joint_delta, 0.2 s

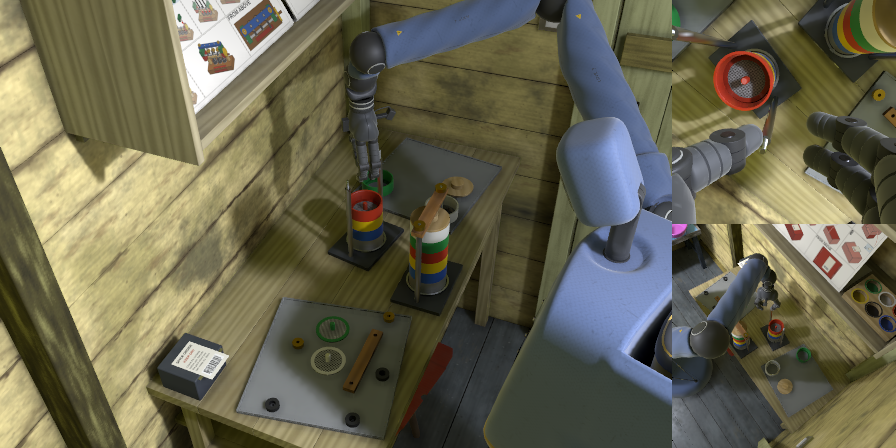R joints 131 27 -122 100 -72 32 8, 778 -150 330, 1 0 -100, -86 51 -1, 35, tips 0 -29 176, 15 28 178, -15 28 178. Torso joints 637. Base. Camera -272 932 1432, 56 -52 -65, -71 -70 -5

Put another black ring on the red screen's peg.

R501495532548500502580499t500500500i500500500m500500500 B500500500
